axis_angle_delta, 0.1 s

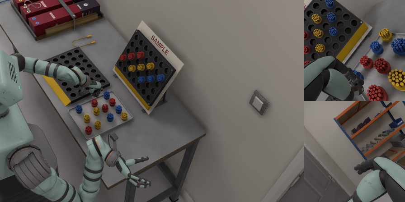R 388 -423 1234, 89 -45 -8, -46 -89 0, 81, tips 13 -10 103, 18 89 104, 3 90 105. L 512 230 880, 3 -1 -100, -99 10 -3, 0, tips 13 -30 102, 19 -40 105, 5 -42 104. Base. Camera -73 -952 2491, 40 49 -78, 85 -52 11

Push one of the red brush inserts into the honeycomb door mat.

right position: -0.1 -0.1 0.0
left position: -1.7 -0.3 1.1; rotation: -0.01 0.03 1.00 1.5; gripper: 3.5; thumb: 0.0 1.6 0.2; index: 0.1 -2.4 0.1; middle: 0.0 -2.2 0.2
base: 0.0 0.0 0.0
